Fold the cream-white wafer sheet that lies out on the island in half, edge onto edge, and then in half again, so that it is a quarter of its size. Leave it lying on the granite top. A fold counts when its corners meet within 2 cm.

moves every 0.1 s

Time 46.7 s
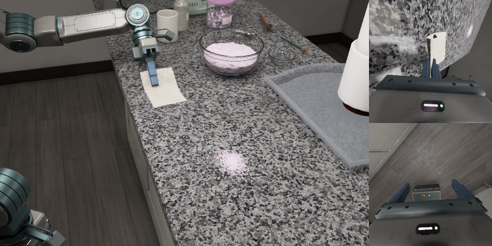C536 R431665352500600500470500405110e345632368 L480650501524568431523427436003e376620528

L497499503509500503529
L497498503513500505500
L496502508516500506513
L496502509518500507500
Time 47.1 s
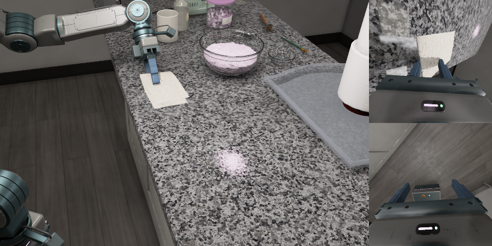C536 R431665351500600500470500405110e345632368 L480649500521577440526437427043e379619525

L495505512519499507515
R499498501 L494504513519499507500
L493507517520500508516
L493505517520500508500
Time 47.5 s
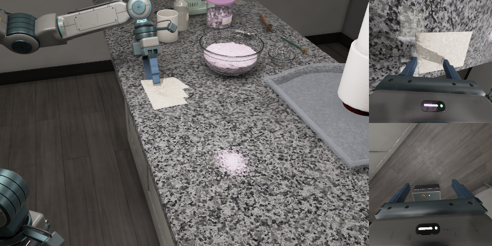C536 R431665351500600500470500404110e345632368 L479649503516590458530456416072e382618521

L493507518520500508506
L495504514519500507500
L495502511519500507500
R499499500 L496497506518500506500
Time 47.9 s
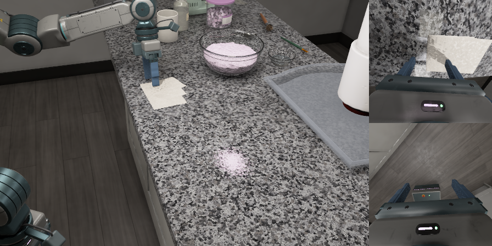C536 R431665352500600500470500404110e345633368 L477651509507598480533478408078e385617516

R499499499 L497494502517500506500
L497492500514500505500
R498499498 L498494499511500504500
R499498500 L498496501
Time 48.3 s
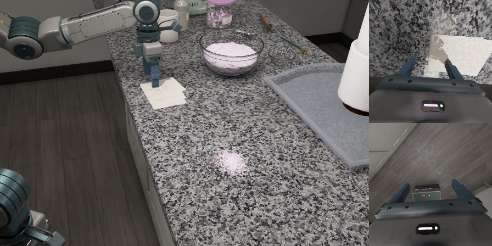C536 R431665351500600500470500405110e345632368 L477649509501600497534497406078e388617510

hold
R499498501
L498498500
hold
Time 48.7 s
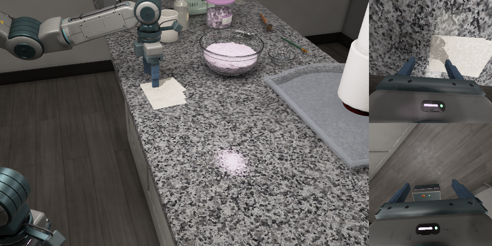C536 R431665352500600500470500405110e345632368 L477649510500600499534499406078e388616509

hold
hold
L499499499
L499499499
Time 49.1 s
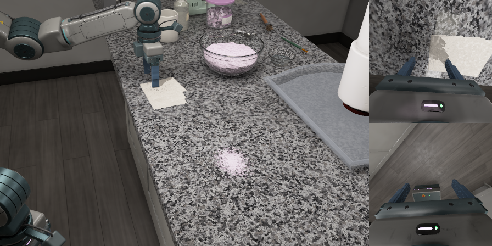C536 R431665352500600500470500405110e345632368 L477649509500600499534499406078e388616509

hold
hold
L501498497500509500477
L504497496500519500500
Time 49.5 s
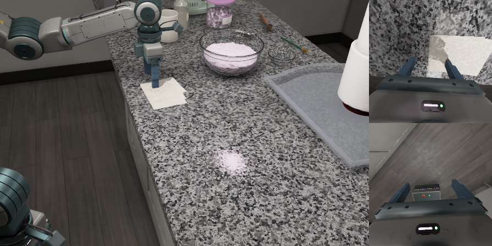C536 R431665352500600500470500405110e345632368 L477649509500600499529499404078e389616508

L507497495500528500500
L509497495501533500500
L511497495501537500500
L511498495500539500500
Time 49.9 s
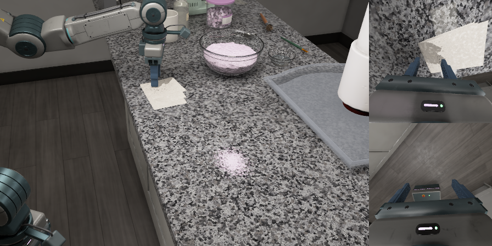C536 R431665352500600500470500405110e345632368 L481649508500600500489500401055e392613505

L509497496500536500500
L507498496500529499500
L505501496500519499500
L502505496
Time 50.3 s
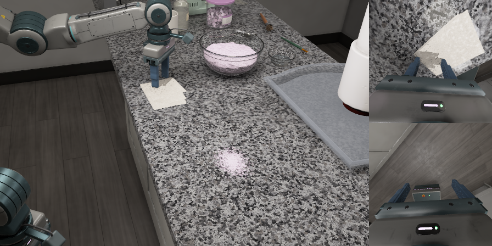C536 R431665352500600500470500405110e345632368 L484650506500600500458500409055e394610503

L500509497
L499511498
L499511499
L498508499500500500500
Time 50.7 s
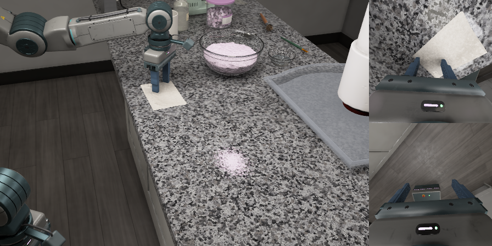C536 R431665352500600500470500405110e345632368 L484653506500600500457500410055e394610502

L498504500
hold
hold
L498495499
L498486499
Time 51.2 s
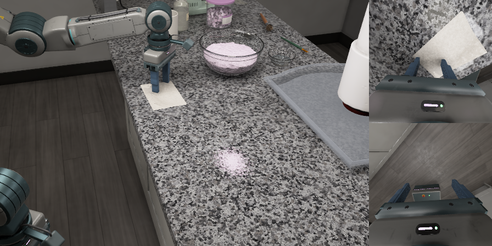C536 R431665352500600500470500405110e345632368 L484653506500600500456500410055e394610502

L497478498
L495475498500499500500
L492481495500493500500
L489489493500485500500
